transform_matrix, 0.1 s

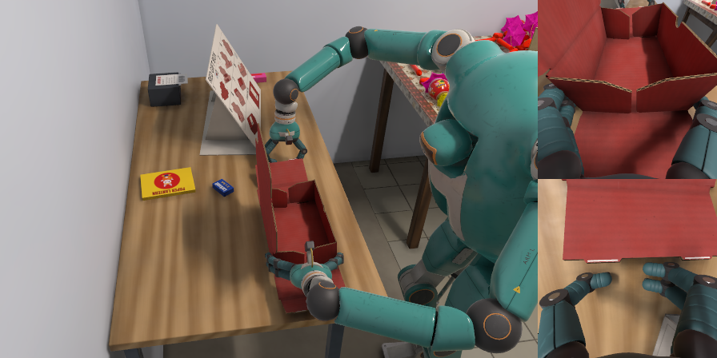R 475 -305 7, 4 17 -99, 100 6 5, 38, tips 0 -28 130, 12 27 130, -12 27 130. L 496 97 31, 2 -90 -45, -100 0 -4, 126, tips 0 93 133, 12 -78 142, -12 -75 145. Base. Camera 674 890 915, -10 -78 -62, -99 13 0
right matrix: -0.065 0.997 0.037 0.475 0.984 0.058 0.168 -0.305 0.165 0.048 -0.985 0.007; gripper: 0.038; thumb: 0.000 -0.028 0.130; index: 0.012 0.027 0.130; middle: -0.012 0.027 0.130
left matrix: -0.031 -0.999 0.020 0.496 -0.446 -0.005 -0.895 0.097 0.895 -0.037 -0.445 0.031; gripper: 0.126; thumb: 0.000 0.093 0.133; index: 0.012 -0.078 0.142; middle: -0.012 -0.075 0.145
base: 0.000 0.000 0.000

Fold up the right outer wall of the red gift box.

right matrix: -0.065 0.997 0.037 0.475 0.984 0.058 0.168 -0.301 0.166 0.047 -0.985 0.006; thumb: 0.000 -0.029 0.129; index: 0.012 0.026 0.130; middle: -0.012 0.026 0.130
left matrix: -0.018 -1.000 0.007 0.494 -0.448 0.002 -0.894 0.096 0.894 -0.019 -0.448 0.029; thumb: 0.000 0.079 0.141; index: 0.012 -0.064 0.148; middle: -0.012 -0.062 0.149
